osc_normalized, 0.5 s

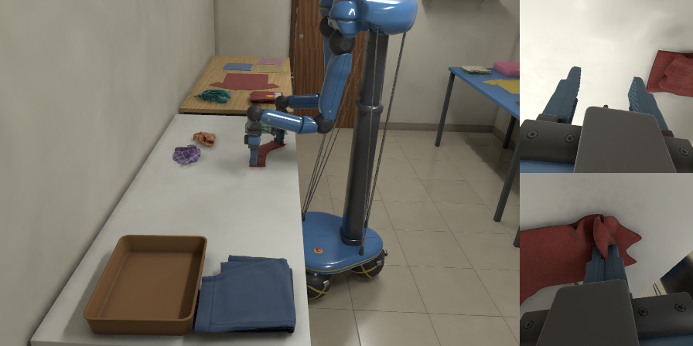R 315 -97 16, 0 0 -100, -75 -66 0, 5. L 441 273 82, 0 0 -100, -4 -100 0, 60. Base. Camera 375 2120 950, 2 -89 -45, -100 -3 2

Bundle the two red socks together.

[0.020, 0.020, 0.056, 0.000, 0.000, 0.000, 0.94, 0.006, 0.004, 0.000, 0.000, 0.000, 0.000, -0.28, 0.000, 0.000, 0.000]
